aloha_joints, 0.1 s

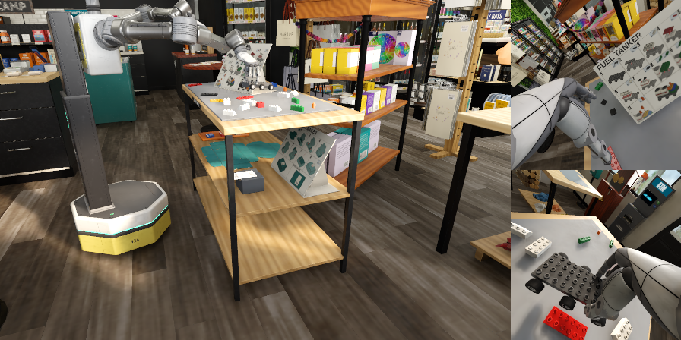R joints 62 74 -70 98 57 -96 120, 655 -532 949, 0 2 -100, 15 -99 -2, 38, tips 13 14 134, 16 87 135, 7 49 68, -11 46 60. L joints 97 52 -78 113 68 -81 85, 671 69 1126, 0 0 -100, -100 0 0, 104, tips 9 10 133, 25 -112 135, 7 -113 135, -11 -113 131. Torso joints 698. Base. Camera -261 -1978 1167, 50 78 -38, 84 -55 -2
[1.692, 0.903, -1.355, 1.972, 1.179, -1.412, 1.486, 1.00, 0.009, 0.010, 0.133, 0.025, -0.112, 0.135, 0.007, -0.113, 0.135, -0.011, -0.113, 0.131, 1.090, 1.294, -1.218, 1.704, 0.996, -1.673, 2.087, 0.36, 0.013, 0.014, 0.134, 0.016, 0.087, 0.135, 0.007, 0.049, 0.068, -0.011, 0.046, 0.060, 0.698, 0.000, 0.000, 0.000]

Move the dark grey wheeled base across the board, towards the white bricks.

[1.692, 0.903, -1.355, 1.972, 1.180, -1.412, 1.485, 1.00, 0.009, 0.010, 0.133, 0.025, -0.112, 0.135, 0.007, -0.113, 0.135, -0.011, -0.113, 0.131, 1.096, 1.254, -1.214, 1.531, 1.001, -1.680, 2.076, 0.22, 0.013, 0.043, 0.128, 0.019, 0.059, 0.130, 0.007, 0.048, 0.068, -0.011, 0.046, 0.060, 0.698, 0.000, 0.000, 0.000]
